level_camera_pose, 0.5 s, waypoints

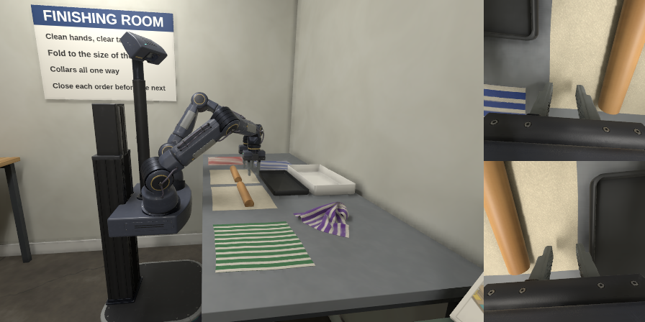R 67 363 1308, 0 100 0, 99 0 15, 35. L 42 363 1469, 0 100 0, -99 0 -15, 35. Base. Camera 401, 0 22 97, 100 -1 0
R517591577500600500599500515035 L511591617500600500401500485035 B500500500

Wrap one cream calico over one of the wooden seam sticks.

R517596578500600500599500515032 L511596618500600500401500485032
